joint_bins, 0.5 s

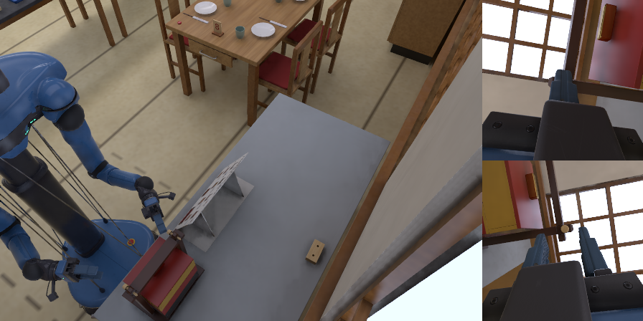R joints 9 -22 136 64 -44 -146, 474 -138 301, 87 49 0, 0 0 100, 44. L joints 3 -8 123 57 -41 -139, 563 116 300, 86 -51 0, 1 0 -100, 0. Torso joints 697. Base. Camera 1114 -180 1531, -31 48 -82, 84 54 0

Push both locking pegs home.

128 128 128 128 128 128 119 128 131 125 128 128 128 0 128 128 128 128
